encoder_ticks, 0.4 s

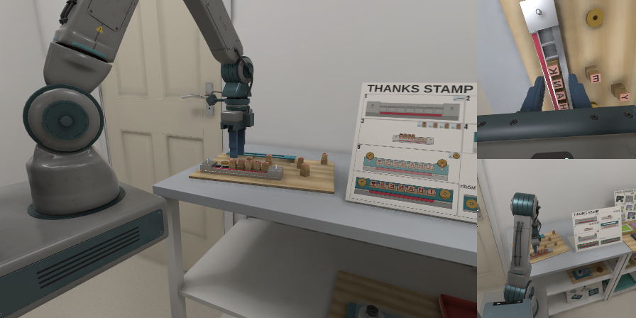R joints 20 21 12 122 -6 37 -106, 466 -70 74, 0 1 -100, 98 21 0, 34. Torso joints 482. Base. Camera -148 -553 276, 76 59 -27, 61 -79 0
2279,2292,2183,3434,1976,2474,841,34,482,0,0,2048

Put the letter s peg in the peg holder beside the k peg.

2227,2349,2034,3323,2066,2519,1177,34,482,0,0,2048
